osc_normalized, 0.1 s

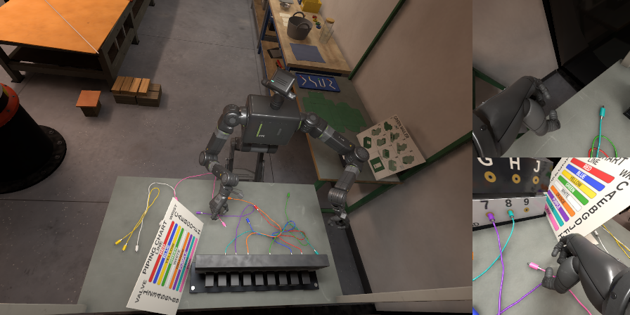R 472 -251 914, 28 22 -93, 62 -78 0, 15, tips 17 26 107, 18 67 108, 7 44 74, -10 40 66, -22 39 59. L 540 362 964, 29 -19 -94, -24 -96 12, 14, tips 17 -27 106, 17 -68 108, 6 -43 74, -10 -40 66, -22 -39 60. Base. Camera 870 -355 2057, -56 14 -81, 3 99 15

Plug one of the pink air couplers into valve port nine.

[-0.002, -0.003, -0.037, 0.002, 0.000, 0.013, 0.68, 0.000, 0.000, 0.000, 0.000, 0.000, 0.000, 0.000, 0.000, 0.000, 0.000, 0.000, 0.000, 0.000, 0.000, 0.000, 0.000, 0.000, 0.000, 0.000, 0.000, 0.000, 0.71, 0.000, 0.000, 0.000, 0.000, 0.000, 0.000, 0.000, 0.000, 0.000, 0.000, 0.000, 0.000, 0.000, 0.000, 0.000, 0.000, 0.000, 0.000]
